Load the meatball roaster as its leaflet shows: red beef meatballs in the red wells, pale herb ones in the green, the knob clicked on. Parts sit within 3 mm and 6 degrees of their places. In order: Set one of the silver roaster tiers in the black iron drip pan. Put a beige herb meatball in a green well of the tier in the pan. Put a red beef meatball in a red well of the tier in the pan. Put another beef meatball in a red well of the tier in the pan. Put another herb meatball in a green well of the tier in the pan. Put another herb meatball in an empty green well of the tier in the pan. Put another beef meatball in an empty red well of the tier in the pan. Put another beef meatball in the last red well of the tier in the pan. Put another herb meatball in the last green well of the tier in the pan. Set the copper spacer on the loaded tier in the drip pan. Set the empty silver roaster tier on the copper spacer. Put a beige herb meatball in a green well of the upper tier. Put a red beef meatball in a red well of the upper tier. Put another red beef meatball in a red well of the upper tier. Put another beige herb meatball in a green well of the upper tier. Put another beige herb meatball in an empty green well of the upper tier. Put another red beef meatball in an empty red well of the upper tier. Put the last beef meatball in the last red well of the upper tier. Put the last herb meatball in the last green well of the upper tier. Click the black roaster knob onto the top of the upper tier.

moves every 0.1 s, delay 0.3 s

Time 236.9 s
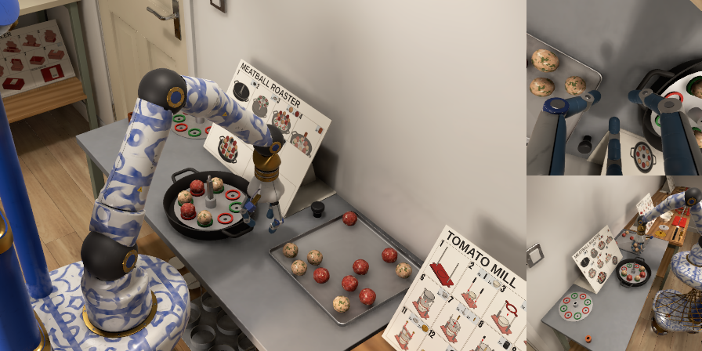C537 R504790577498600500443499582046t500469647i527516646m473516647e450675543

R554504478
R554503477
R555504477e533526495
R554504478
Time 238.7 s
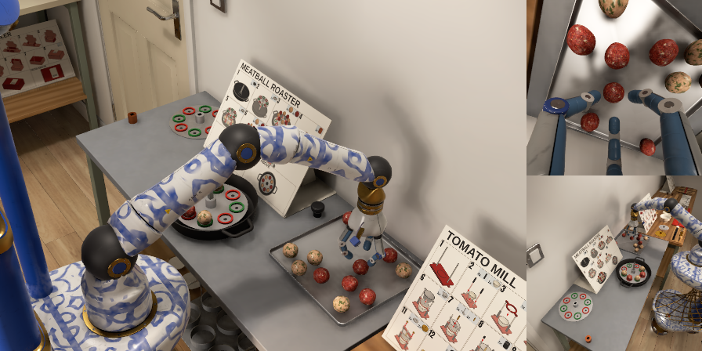C537 R561795554499600500444499583046t500469647i527516646m473516647e488702536

R499515500t500505500i496498500m504498500
R499510500t500505500
Rt500505500i496498500m504498500
R500501500t500504500i496498500m504497500
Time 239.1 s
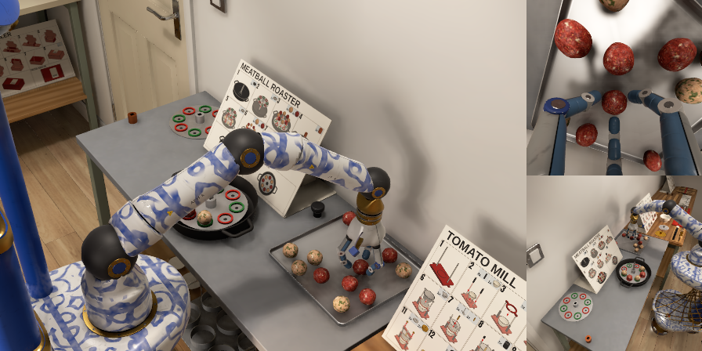C537 R561802553499600500444499583045t500470647i527516646m473515647e490705536

Rt500501500i500499500m501499500
Rt500504498i495497498m505497498
R500499500t500508497i490494496m510494496
R498490501t500510495i487493494m512493494
R494481505t500509496i488493495
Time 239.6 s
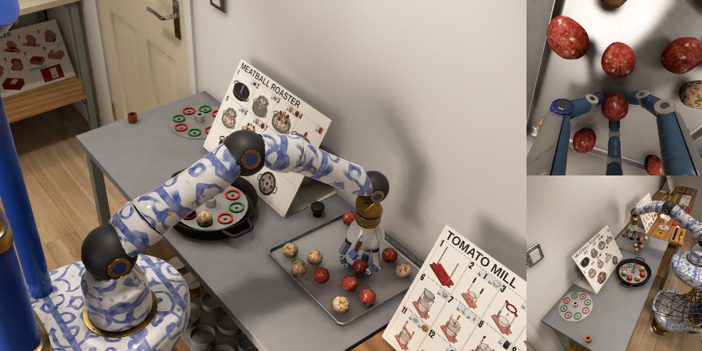C537 R561805553499600500444499583036t500475647i523514647m477513647e490706536

R482478515
R470481526e476476515
R462485532500498500500e472477518
R460489534
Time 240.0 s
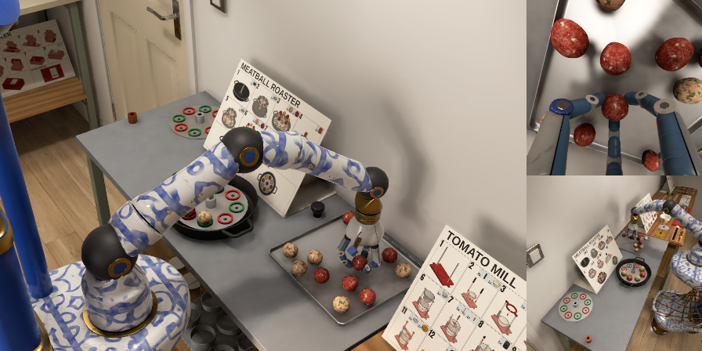C537 R560801554499600501444499583033t500477646i522513646m478512646e488704536

R460492535500498501500
R459494535500498501500
R459495535
R459495534499499500500
